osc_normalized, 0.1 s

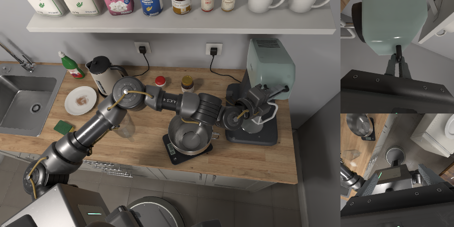R 295 -116 1589, 0 0 -100, 0 -100 0, 110. L 834 12 1321, 99 -13 -12, 13 12 98, 11. Camera 378 -117 1956, 18 41 -89, 79 -60 -12

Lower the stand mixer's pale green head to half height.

[0.000, 0.000, 0.000, 0.000, 0.000, 0.000, -1.00, 0.000, 0.000, 0.000, 0.013, 0.003, 0.008, 0.46]
